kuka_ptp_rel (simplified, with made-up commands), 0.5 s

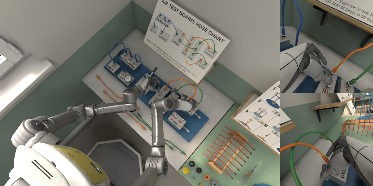R joints 29 8 -32 78 -28 -84 137, 742 -183 837, 68 12 -73, 11 -99 -5, 16, tips 16 29 122, 17 74 123, 7 47 80, -11 44 71. L joints 21 14 -42 84 -20 -40 122, 704 19 811, 45 -70 -55, -82 -57 5, 8, tips 17 -34 121, 18 -69 123, 7 -48 71, -11 -45 63. Torso joints 756. Base. Camera 329 -218 2036, 20 24 -95, 61 -79 -7

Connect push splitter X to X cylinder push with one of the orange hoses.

R: PTP_REL {A1 1.85, A2 -2.00, A3 -0.82, A4 -4.48, A5 -3.08, A6 -4.16, A7 6.45}
R: GRIP(16.4)
R: SET_index({index_x -0.1, index_y -1.3, index_z 0.8})
L: PTP_REL {A1 -8.23, A2 10.45, A3 0.44, A4 16.49, A5 3.77, A6 -3.34, A7 -2.14}
L: GRIP(9.6)
L: SET_thumb({thumb_x -0.4, thumb_y 1.0, thumb_z -0.2})
L: SET_index({index_x -0.2, index_y -1.1, index_z 0.1})
L: SET_middle({middle_x 0.0, middle_y 0.3, middle_z 4.7})
L: SET_ring({ring_x 0.1, ring_y 0.8, ring_z 4.6})
